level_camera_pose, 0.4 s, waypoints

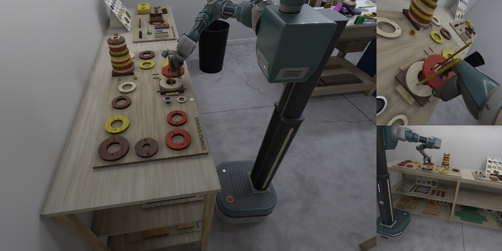R -76 610 1011, -1 100 0, -44 -1 90, 32, tips 14 21 124, 23 68 126, 6 68 125, -9 41 57, -21 41 52. Base. Camera 1584, -1 71 70, 100 1 0
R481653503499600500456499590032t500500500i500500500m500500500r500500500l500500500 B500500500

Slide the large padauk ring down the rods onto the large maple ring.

R481651503499600500455499590016t501514497i499492498m500494498 B500500501
